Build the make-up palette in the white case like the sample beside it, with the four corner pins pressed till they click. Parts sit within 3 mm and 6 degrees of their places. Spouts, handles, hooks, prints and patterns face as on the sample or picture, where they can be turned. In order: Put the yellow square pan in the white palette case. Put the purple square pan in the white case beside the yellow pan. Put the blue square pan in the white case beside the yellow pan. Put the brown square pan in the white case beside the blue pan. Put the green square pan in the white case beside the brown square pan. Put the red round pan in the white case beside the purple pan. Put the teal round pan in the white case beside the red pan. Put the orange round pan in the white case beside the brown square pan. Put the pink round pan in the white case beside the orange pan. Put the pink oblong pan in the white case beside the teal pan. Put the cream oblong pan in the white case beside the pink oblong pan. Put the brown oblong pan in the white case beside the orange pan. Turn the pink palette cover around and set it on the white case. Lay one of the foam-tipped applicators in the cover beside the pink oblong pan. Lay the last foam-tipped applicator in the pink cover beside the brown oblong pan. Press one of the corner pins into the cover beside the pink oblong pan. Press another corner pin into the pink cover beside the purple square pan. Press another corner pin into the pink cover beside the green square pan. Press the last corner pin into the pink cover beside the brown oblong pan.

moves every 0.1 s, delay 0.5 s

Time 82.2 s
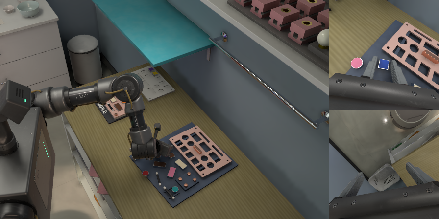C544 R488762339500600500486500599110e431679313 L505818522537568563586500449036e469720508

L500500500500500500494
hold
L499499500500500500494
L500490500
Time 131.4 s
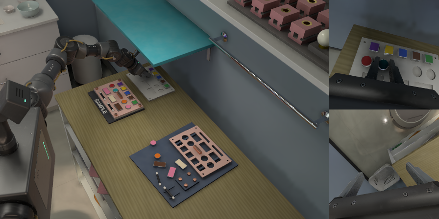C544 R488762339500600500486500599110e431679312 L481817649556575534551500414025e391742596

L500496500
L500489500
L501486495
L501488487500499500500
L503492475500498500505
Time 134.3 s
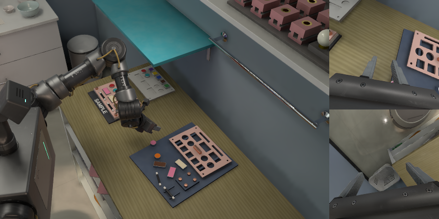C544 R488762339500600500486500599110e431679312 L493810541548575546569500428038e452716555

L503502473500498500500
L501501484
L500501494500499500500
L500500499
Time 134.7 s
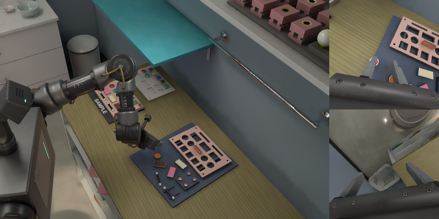C544 R488762339500600500486500599110e432679312 L495811520545575548573500432038e464711524

hold
L500500500
L500501500
L500505500
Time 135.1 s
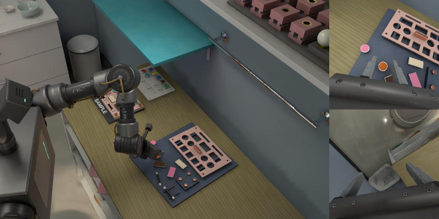C544 R488762339500600500486500599110e432679312 L496812510544575550575500434038e466710510

L500509499
L500512499
L500512499
L500510500
L500508500
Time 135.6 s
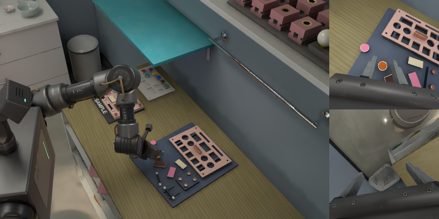C544 R488762339500600500486500599110e432679312 L496812510544575550575500434038e467711509

hold
hold
hold
L499500500500500500494
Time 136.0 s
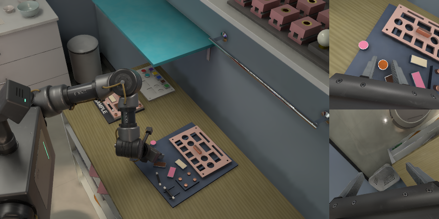C544 R488762339500600500486500599110e432679312 L496817509543575550575500434038e468714508

hold
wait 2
L500500500500500500494
hold
L500500500500500500494
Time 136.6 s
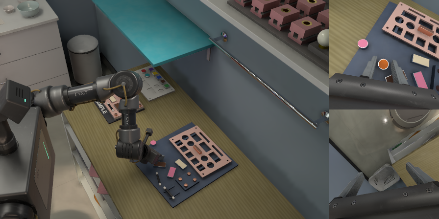C544 R488762339500600500486500599110e432679312 L496818509544575550575500434038e468716508

hold
L500500500500500500494
hold
L500495500
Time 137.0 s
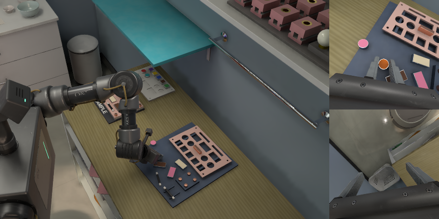C544 R488762339500600500486500599110e432679312 L496818509544575550575500434027e468716508

L500488500
L500485505500501500500
L499488514500502500500
L499492526500503500500
L499494538499503500500
L499495547499504500500e485490549
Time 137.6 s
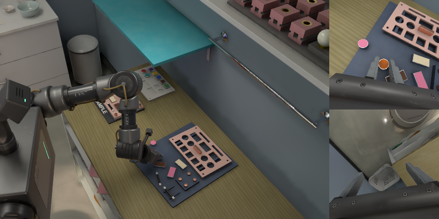C544 R488762339500600500486500599110e432679312 L496818509543575550575500434025e468716508

L498496554500504500500
L498497556500504500500e475501568
L498499558500504500500e468511579
L498500558500504500500e458520585
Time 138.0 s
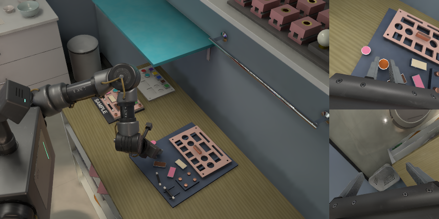C544 R488762339500600500486500599110e432679312 L496813514545575549574500432025e466712514

L498500558500504500500e448530585
L498500558500504500500e441535578
L498500559500504499500e436536568
L498500559500504499500e433535557
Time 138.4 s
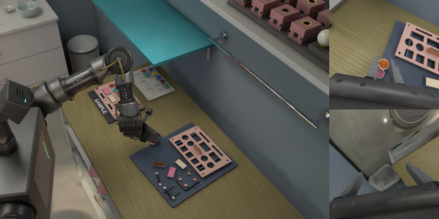C544 R488762339500600500486500599110e431679312 L495811534547575546570500429025e459709537

L498500559500504500500e435532545
L498499559500504500500e442522533
L498500558500505500500e449514524
L499499557500505499500
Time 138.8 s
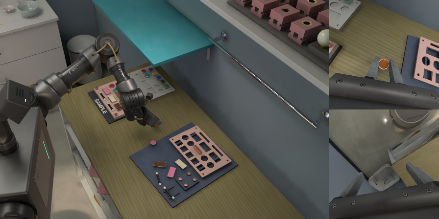C544 R488762339500600500486500599110e431679312 L495811557549576543566500425025e440720570

L499500557500505499500
L499500558501504500500
L499501557501505500500
L500501553500505499500
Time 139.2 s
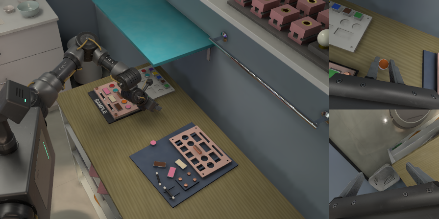C544 R488762339500600500486500599110e431679312 L495811581551576541562500422025e416731589

L499502548500504499500
L499503537500504500500
L500504526
L500504515500502500500
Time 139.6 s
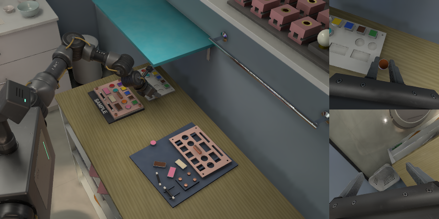C544 R488762339500600500486500599110e432679312 L494811601553576538558500419025e401736594

L500502506
hold
hold
hold
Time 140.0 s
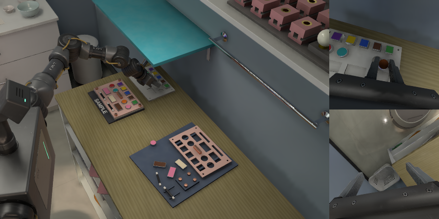C544 R488762339500600500486500599110e431679312 L494812624556575535553500415025e396738596

L501500500
L501502500
L500505500501500500500
L500507499
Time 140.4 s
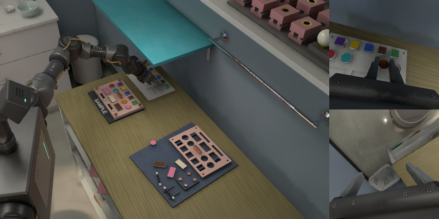C544 R488762339500600500486500599110e431679312 L494813628557575534551500414025e396739596

L500508499
L500508500
L500508500
L500506500
hold
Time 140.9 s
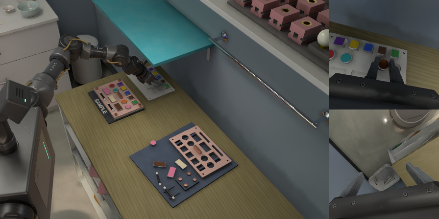C544 R488762339500600500486500599110e432679312 L494814628557575534551500414025e397739595

hold
L499501500500500500510
L499501500500500500508
hold
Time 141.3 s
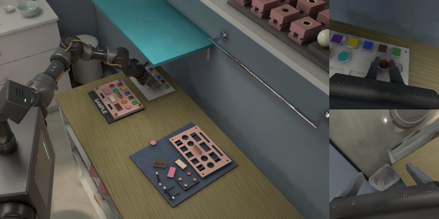C544 R488762339500600500486500599110e432679312 L494817628557575534551500414025e398740595

hold
L501498500
L501492500
L500487498
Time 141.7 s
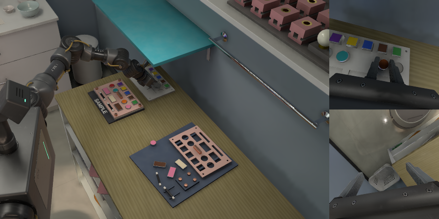C544 R488762339500600500486500599110e432679312 L494818627557575534551500414027e398740595

L499486491500499500500
L499489482499498500504
L500491471500497500500
L500493462500496500500
L499493454500496500500e507493499
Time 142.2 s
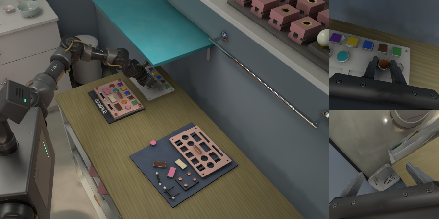C544 R488762339500600500486500599110e432679312 L494817628557575534551500414033e398740595

L499493448500495500500e514491497
L499495446500495500500e520492495
L500498445500496500500e527492493
L499500446500496501500e533490489
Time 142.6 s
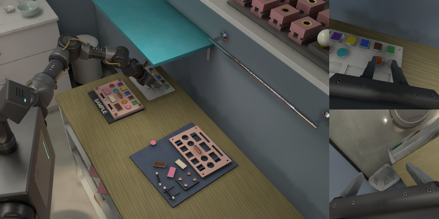C544 R488762339500600500486500599110e432679312 L494813621556575535553500415037e396739596

L499500446500496501500
L499500446500495501500
L499500446499495500500
L499500445499495500500e557486468
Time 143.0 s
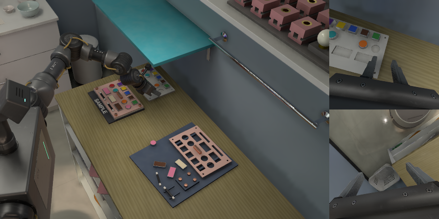C544 R488762339500600500486500599110e432679312 L493810604554575539558500419037e400736594

L499500445500496501500e562476457
L500500445500496501500e566466443
L499501445500495501500e564462432
L499501446500494500500e558466424
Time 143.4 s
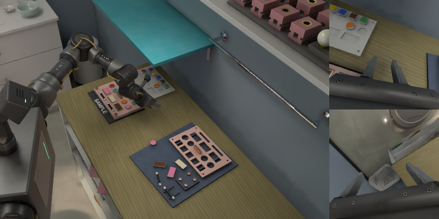C544 R488762339500600500486500599110e431679313 L493810580551575542563500422037e415732589

L498502448500495500500e550475420
L498504453500495500500e539482426
L499504460500495501500e527490441
L499504470500496501500e518494453
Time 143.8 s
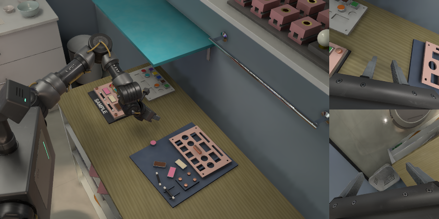C544 R488762339500600500486500599110e432679312 L492810558549575544567500426037e438724573

L499502479499497500500e510493465
L500501490499498500500e504493480
Le501497492
L500500500
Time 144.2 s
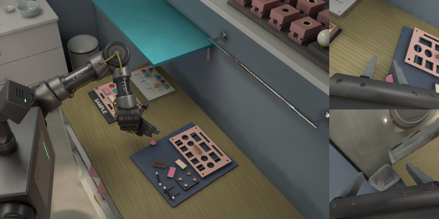C544 R488762339500600500486500599110e432679312 L491811538546575548572500431037e458713543

hold
hold
L500504500
L500509499
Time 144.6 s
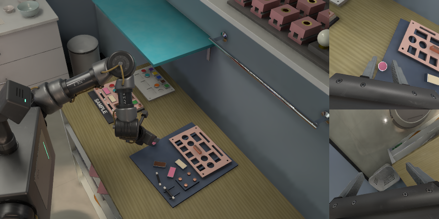C544 R488762339500600500486500599110e432679312 L491812529544575549575500434037e463710528

L499513499
L500513500
L500510500
L500507500
